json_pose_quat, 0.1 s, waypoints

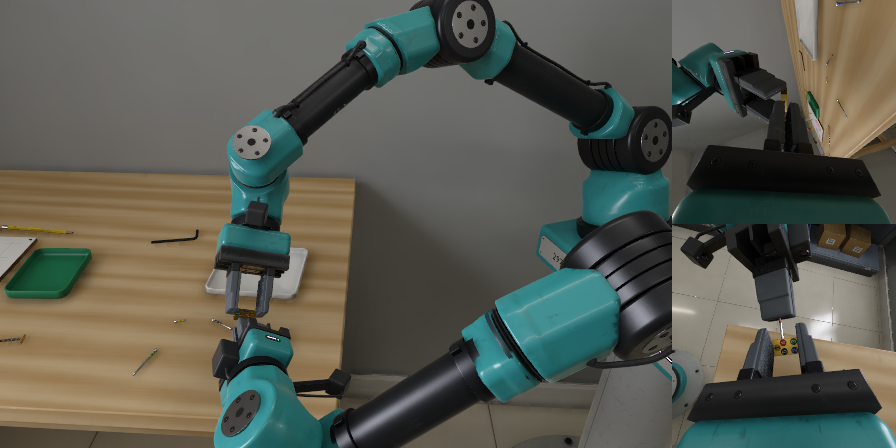R 801 5 162, 29 75 -60, 94 -12 31, 30. L 807 51 152, -7 -98 -17, 49 12 -87, 4. Camera 866 622 664, -25 -81 -52, -95 30 -1
{"right": {"position": [0.801, 0.005, 0.162], "rotation": [0.177, -0.623, -0.641, -0.412], "gripper": 0.030}, "left": {"position": [0.807, 0.051, 0.152], "rotation": [0.136, 0.215, 0.734, -0.629], "gripper": 0.004}}

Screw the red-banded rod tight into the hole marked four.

{"right": {"position": [0.802, 0.005, 0.162], "rotation": [0.176, -0.629, -0.636, -0.410], "gripper": 0.000}, "left": {"position": [0.808, 0.052, 0.153], "rotation": [0.273, 0.375, 0.668, -0.581], "gripper": 0.003}}
